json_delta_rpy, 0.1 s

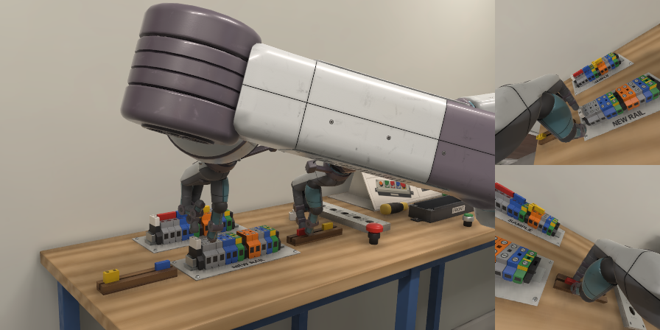R 798 127 39, 8 0 -100, 100 -4 8, 0, tips 21 43 152, 25 66 155, 9 55 79. L 723 428 96, 3 0 -100, -97 -23 -3, 22, tips 21 -29 153, 22 -89 155, 8 -54 93. Camera -262 860 451, 86 -46 -20, -47 -88 2

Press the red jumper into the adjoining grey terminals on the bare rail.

{"right": {"position": {"x": 0.0, "y": -0.1, "z": 0.0}}, "left": {"position": {"x": 0.0, "y": -0.1, "z": 0.0}}}
